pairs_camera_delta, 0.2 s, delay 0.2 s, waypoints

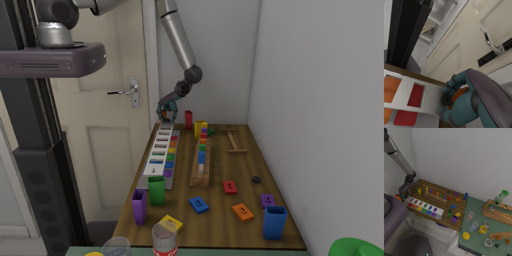R -108 -39 1087, -1 91 42, -95 -14 29, 29, tips 15 25 124, 24 69 125, 7 69 125, -10 41 66, -22 39 59. Camera 493, 1 -91 -42

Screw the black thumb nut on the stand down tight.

position x=-1 y=-1 z=+0 rotation rx=+0.0 ry=-10.9 rz=-5.0 grip=-8 thumb thumb_x=+0 thumb_y=+4 thumb_z=+0 index index_x=+0 index_y=-4 index_z=+0 middle middle_x=+0 middle_y=-4 middle_z=+0 ring ring_x=+0 ring_y=+0 ring_z=-1 little little_x=+1 little_y=+0 little_z=-1
